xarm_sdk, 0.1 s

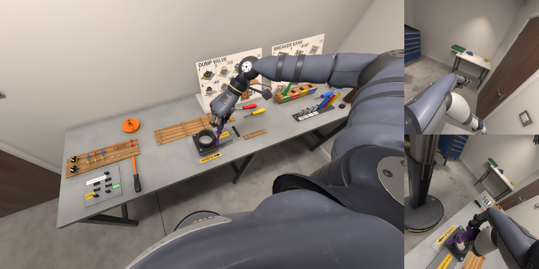R 430 -241 1117, 1 0 -100, -26 96 0, 20, tips 15 28 124, 24 61 125, 5 65 125, -11 43 56, -22 42 51. L 399 404 1463, 74 40 -54, 48 -88 0, 96, tips 15 12 123, 21 -106 124, 4 -106 125, -13 -107 122, -28 -104 102. Base. Head -22 57. Camera 116 -27 1614, 50 -21 -84, -38 -92 0
right.set_servo_cartesian([430.0, -241.4, 1117.4, -179.7, 0.5, -164.7])
right.set_gripper_position(177)
right.move_thumb(15.1, 28.0, 124.2)
right.move_index(23.9, 60.5, 125.1)
right.move_middle(5.4, 65.5, 124.7)
right.move_ring(-10.5, 43.3, 55.7)
right.move_little(-22.0, 41.5, 50.7)
left.set_servo_cartesian([398.9, 403.5, 1463.0, -179.9, -57.3, 28.5])
left.set_gripper_position(850)
left.move_thumb(15.1, 12.0, 123.1)
left.move_index(21.1, -105.7, 124.2)
left.move_middle(4.0, -106.2, 125.3)
left.move_ring(-12.5, -106.9, 121.5)
left.move_little(-28.1, -104.4, 102.2)
base.move(0.0, 0.0, 0.0)
head.move(-22.3, 57.3)

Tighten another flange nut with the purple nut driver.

right.set_servo_cartesian([429.2, -241.0, 1110.3, -179.6, 0.5, -163.4])
right.set_gripper_position(46)
right.move_thumb(17.3, 53.1, 115.9)
right.move_index(21.7, 49.8, 121.3)
right.move_middle(5.4, 50.7, 118.7)
right.move_ring(-10.7, 43.6, 55.5)
right.move_little(-21.4, 41.1, 51.6)
left.set_servo_cartesian([398.1, 403.8, 1463.1, -179.9, -57.3, 28.6])
head.move(-22.2, 57.2)
